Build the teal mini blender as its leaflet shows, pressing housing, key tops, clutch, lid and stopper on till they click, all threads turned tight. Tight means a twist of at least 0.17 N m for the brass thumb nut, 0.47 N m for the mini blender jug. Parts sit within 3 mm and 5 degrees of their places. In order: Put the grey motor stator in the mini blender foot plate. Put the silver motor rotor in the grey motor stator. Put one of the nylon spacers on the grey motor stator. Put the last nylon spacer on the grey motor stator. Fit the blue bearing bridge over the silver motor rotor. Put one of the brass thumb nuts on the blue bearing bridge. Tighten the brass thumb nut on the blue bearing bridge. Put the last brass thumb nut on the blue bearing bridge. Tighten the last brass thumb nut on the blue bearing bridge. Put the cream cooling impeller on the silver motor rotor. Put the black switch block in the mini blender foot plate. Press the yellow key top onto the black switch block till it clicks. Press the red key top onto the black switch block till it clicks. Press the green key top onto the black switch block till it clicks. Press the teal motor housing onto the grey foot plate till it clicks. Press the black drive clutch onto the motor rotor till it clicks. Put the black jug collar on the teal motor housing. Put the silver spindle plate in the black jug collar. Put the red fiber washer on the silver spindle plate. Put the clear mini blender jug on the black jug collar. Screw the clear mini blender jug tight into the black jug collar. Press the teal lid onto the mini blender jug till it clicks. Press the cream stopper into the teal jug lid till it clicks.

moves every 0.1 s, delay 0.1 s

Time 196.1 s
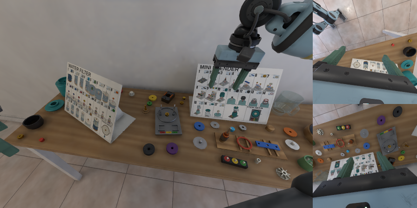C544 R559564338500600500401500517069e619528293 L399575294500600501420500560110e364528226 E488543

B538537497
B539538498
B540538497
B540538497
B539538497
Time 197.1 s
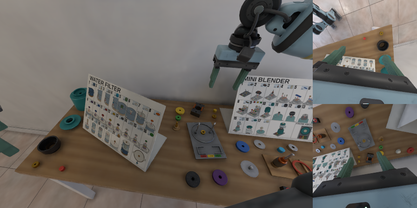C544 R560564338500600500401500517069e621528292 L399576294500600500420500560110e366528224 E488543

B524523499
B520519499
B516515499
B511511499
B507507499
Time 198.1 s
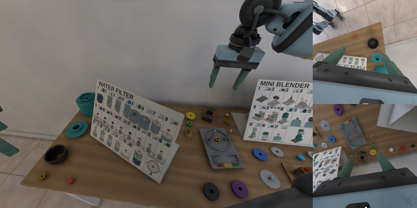C544 R559564338500600500401500517069e618528293 L399575294500600500420500560110e364528226 E488543

hold
hold
R501501500
R502506503500501500500
R504514508500503500500
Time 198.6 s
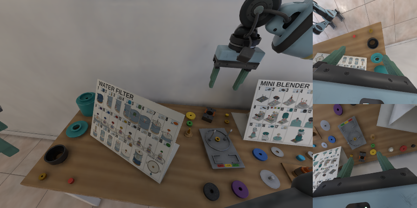C544 R560565339500600500402500518069e619528293 L399576294500600500420500560110e364528226 E488543

R508525515500505500500
R512535521500506500500
R514542524500507500500
R514543525500508500500
R514543525500509500500
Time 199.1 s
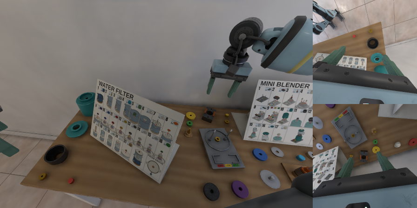C544 R566584349500600499404500529069e619536295 L399576294500600500420500560110e364528226 E488543

R514543525501508500500e496514505
R514544525501508500500e493512507
R514543525501508500500
R513543525501508501500
R514544525500508500500
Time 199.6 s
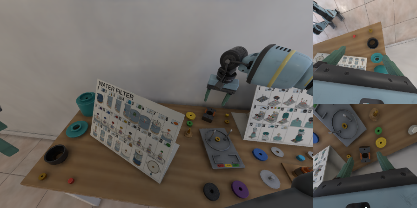C544 R573605361500600500409500542069e616542297 L399575294500600501420500560110e364528226 E488543

R513542524500508500500
R512539522501507500500
R509529517501505500500
R506518511501504500500
R502508506
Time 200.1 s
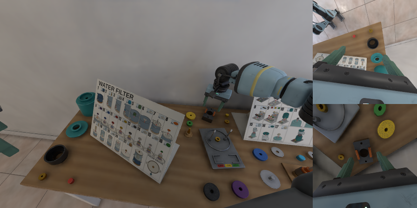C544 R579625372500600500415500553069e607552303 L399575294500600500420500560110e364528226 E488543

hold
hold
hold
R502509497
R504518495499499500500
R503522496
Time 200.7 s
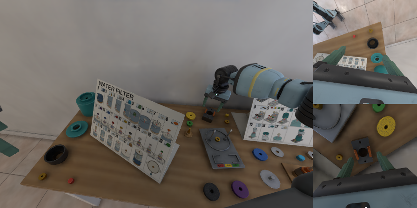C544 R580628372500600500416500554069e607554303 L399575294500600500420500560110e364528226 E488543

R501522499
R500523500
R500521501
R500513501
hold
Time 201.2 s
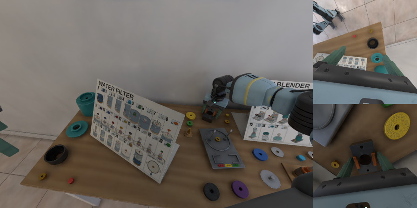C544 R581639371500600499415500553069e604560303 L399575294500600500420500560110e364528226 E488543

hold
hold
R500499500500500500494
hold
R500500500500500500494
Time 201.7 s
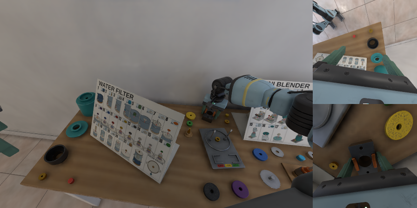C544 R580640371500600499415500553063e604560303 L399575294500600500420500560110e364528226 E488543

R500500500500500500494
R500500500500500500494
R500500500500500500494
hold
R500500500500500500494
R500496500
R500487500
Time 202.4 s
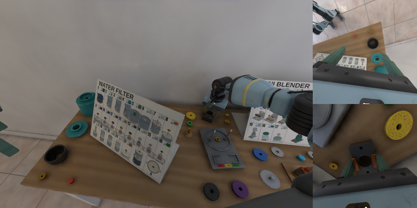C544 R580640371500600499415500553056e605560303 L399575294500600500420500560110e364528226 E488543

R500473500
R499460500e509478498
R499454493500507500500
R498456481500518500500
R498464467500526500500
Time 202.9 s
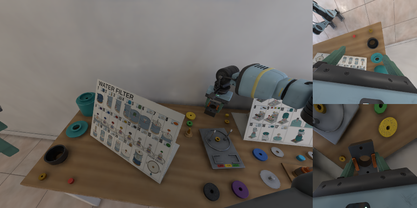C544 R580621368500600500422500563056e612550300 L399576294500600500420500560110e364528226 E488543

R498470456500531501500
R497475449499532501500
R496480446499533500500
R495485446499532500500
R495488448499530501500
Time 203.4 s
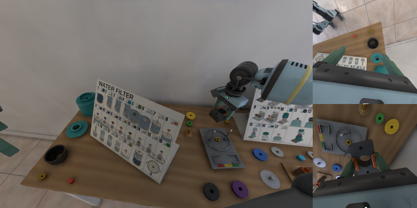C544 R578609342500600500470500595056e629545285 L399576294500600500420500560110e364528226 E488543

R497494458499525501500
R498501473499517500500
R498505487499509500500
hold
R500499499
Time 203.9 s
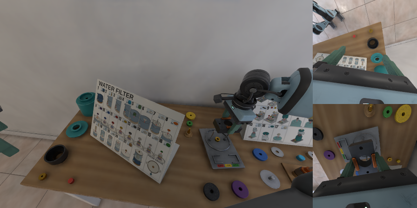C544 R577610329499600499496501600056e634546278 L399576294500600500420500560110e364528226 E488543

hold
hold
hold
R498501501
R497505501501500499500e498498503
R498507500e498497503
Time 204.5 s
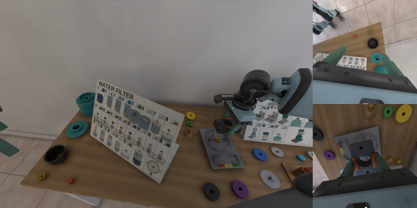C544 R577611329499600499496500600056e634546279 L399576294500600500420500560110e364528226 E488543

R499507500e498501502
R500510500e499505501
R500513500e499504501
R500521500e499504502
R500525500
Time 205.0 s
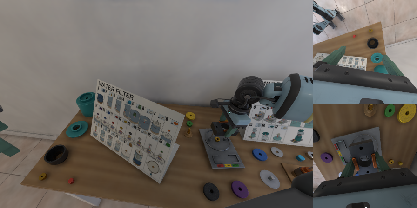C544 R576617329500600500496500600056e633547280 L399576294500600500420500560110e364529226 E488543

R500528500
R500526500
R500520500
R500511500
R500503500
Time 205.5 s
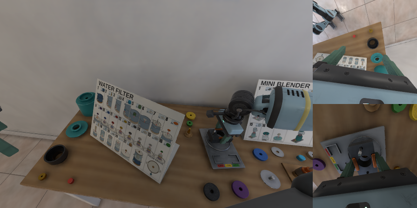C544 R576631329500600500496500600056e631551282 L399575294500600500420500560110e364528226 E488543

hold
hold
R500502500500500500510
R500502500500500500509
hold
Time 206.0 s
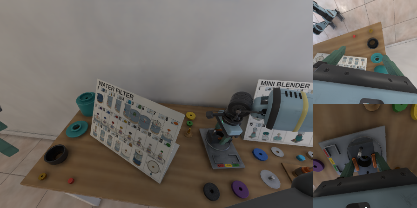C544 R576631329500600500496500600065e631551282 L399575294500600500420500560110e364528226 E488543

hold
R500499499
R500493499
R500484500
R500472500
R501463500500500500494
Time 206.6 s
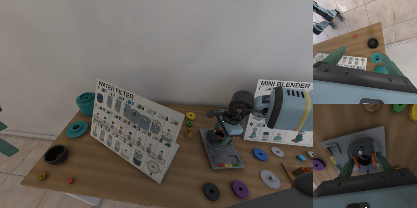C544 R576627329500600500496500600065e633549281 L399575294500600500420500560110e364528226 E488543

R501459500
R505459502500499500494
R516462508
R528467514499499500494e507489490
R537473518499498500500
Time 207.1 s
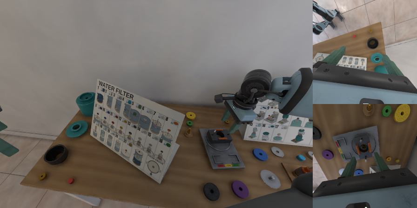C544 R581606331500600501495499600047e636544277 L399575294500600500420500560110e364528226 E488543

R541478520500498500494
R543484520500498500500
R540487520500498500494
R530491515
R519494510
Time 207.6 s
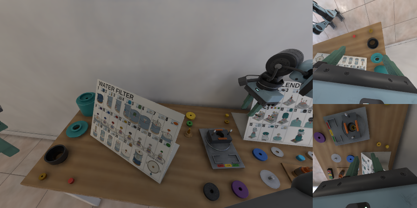C544 R601597341499600500492500600035e637543274 L399576294500600500420500560110e364528226 E488543

R510498505
hold
hold
hold
B500501498
B501505493
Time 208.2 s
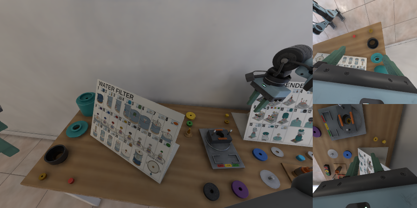C544 R606595344500600500492500600035e637543274 L399576294500600500420500560110e364528226 E488543

B503510486
B505515479
B506521471
B507525465
B509529460
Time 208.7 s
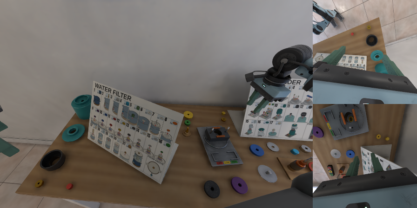C544 R606596344500600500492500600035e637543274 L399576294500600500420500560110e364528226 E488543

B510532456
B511534451
B511535449
B512536448
R500500500 B512536448
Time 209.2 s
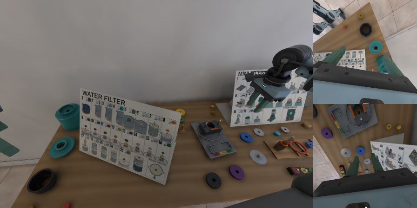C544 R606595344500600500492500600035e638543274 L399576294500600500420500560110e364528226 E488543

B512536449
B511534452
B510532455
B509529459
B507525465
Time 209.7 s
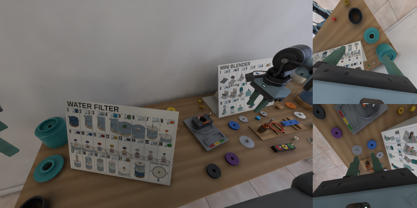C544 R606595344500600500492500600035e637543272 L399576294500600500420500560110e363528228 E488543

B506520471
B505516477
B503511485
B501505492
hold
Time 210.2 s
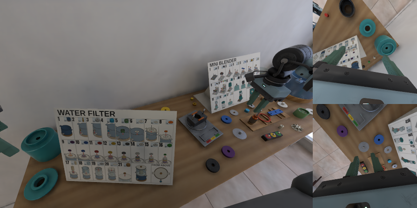C544 R606595344500600500492500600035e638543274 L399576294500600500420500560110e365528226 E488543

hold
hold
hold
hold
hold
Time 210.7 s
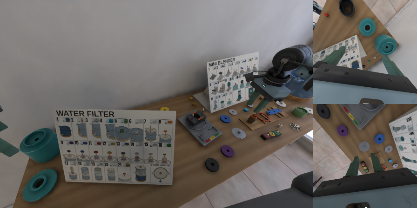C544 R606595344500600500492500600035e638543274 L399576294500600500420500560110e364528226 E488543

hold
R505502503
R512505506500499500500
R522510512
R530514517500498500500
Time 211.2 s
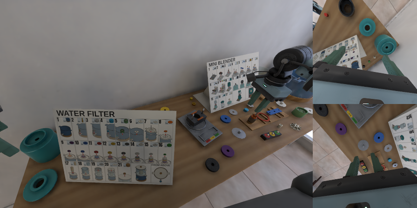C544 R609597345500600500491500600035e637543274 L399576294500600500420500560110e364528226 E488543

R536516520
R538516521501498499500
R537516520501498499500
R534515519501498499500
R526511514
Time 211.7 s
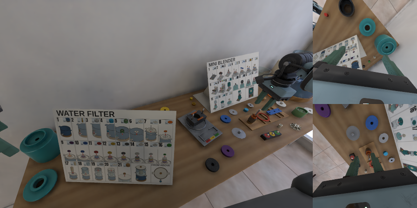C544 R630606357500600500487500599035e633546280 L399576294500600500420500560110e364528226 E488543

R516507509
R507503504500499500500
hold
hold
hold
R499506499501500499500
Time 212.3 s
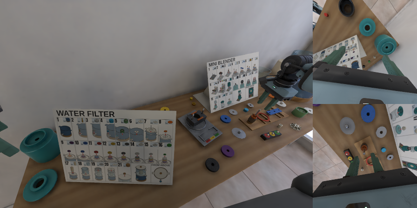C544 R634608359500600500486500599035e631546283 L399576294500600500420500560110e364528226 E488543

R499513498
R499519498
R499521499
R500522500
R501522501e497505503
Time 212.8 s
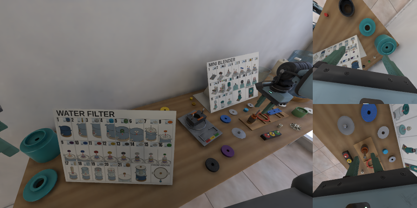C544 R634616358501600501486500599035e631549282 L399576294500600500420500560110e364528226 E488543

R500522500e497504503
R500520500e497504503
R500513500
hold
hold
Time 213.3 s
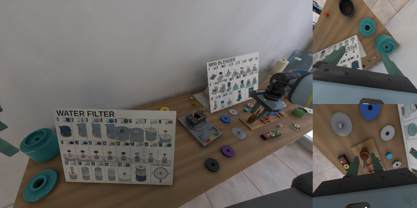C544 R634626358501600500486500599035e630551284 L399576294500600500420500560110e364528226 E488543

hold
hold
R499499499500500500495
hold
R500500499
R500500500500500500495
